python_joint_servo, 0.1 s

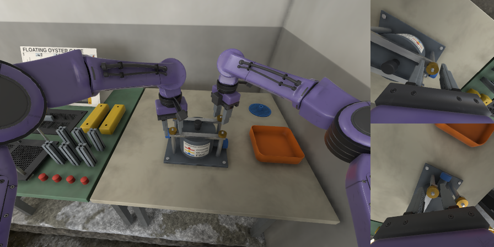R joints 113 17 66 58 -29 -107 -51, 624 -132 142, 0 0 -100, -86 -51 0, 40. L joints 137 0 35 76 -1 -82 73, 551 50 141, -1 0 -100, -24 97 0, 40. Torso joints 614. Base. Camera 133 0 556, 74 1 -68, 1 -100 0
right.servo_j([1.969, 0.303, 1.155, 1.020, -0.510, -1.861, -0.888])
right.gripper.move(0.040)
left.servo_j([2.388, 0.006, 0.611, 1.318, -0.023, -1.432, 1.282])
left.gripper.move(0.040)
torso.move(0.614)
base.move(0.000, 0.000, 0.000)

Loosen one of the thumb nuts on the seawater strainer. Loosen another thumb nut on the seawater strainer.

right.servo_j([2.040, 0.265, 1.005, 1.017, -0.409, -1.784, -0.263])
left.servo_j([2.303, 0.109, 0.772, 1.315, -0.193, -1.509, 0.712])
